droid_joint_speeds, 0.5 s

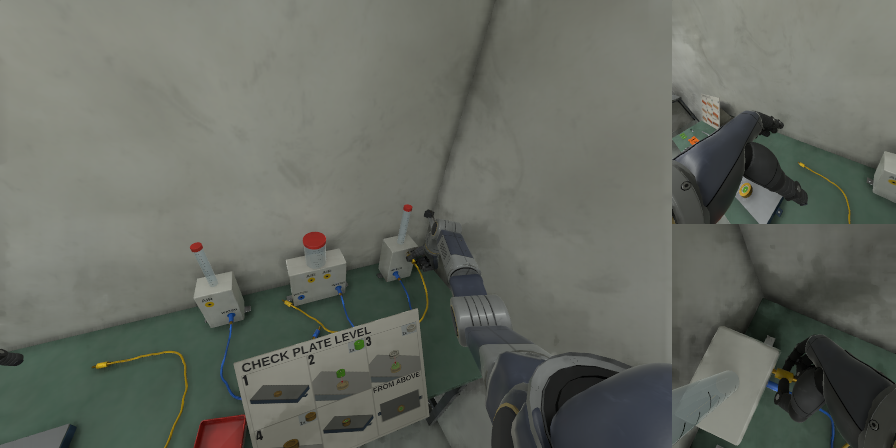R joints 37 59 -21 25 25 -67 72, 630 -480 113, 36 56 -75, 2 -81 -59, 2, tips 16 34 105, 18 57 107, 6 46 62, -11 43 56, -22 42 51. L joints 84 55 -48 124 39 -93 57, 437 420 423, 48 -12 -87, -62 -75 -23, 96, tips 15 12 123, 21 -106 124, 4 -106 125, -13 -107 122, -28 -104 102. Torso joints 698. Base. Camera 111 -26 774, 76 -24 -60, -30 -95 0

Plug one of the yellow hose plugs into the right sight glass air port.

[0.02, -0.03, 0.00, 0.05, -0.01, -0.01, 0.00, 1.00, 0.000, 0.000, 0.000, 0.000, 0.000, 0.000, 0.000, 0.000, 0.000, 0.000, 0.000, 0.000, 0.000, 0.000, 0.000, 0.00, 0.00, 0.00, 0.01, 0.00, 0.00, 0.00, 0.00, 0.000, 0.000, 0.000, 0.000, 0.000, 0.000, 0.000, 0.000, 0.000, 0.000, 0.000, 0.000, 0.000, 0.000, 0.000, 0.000, 0.000, 0.000, 0.002]
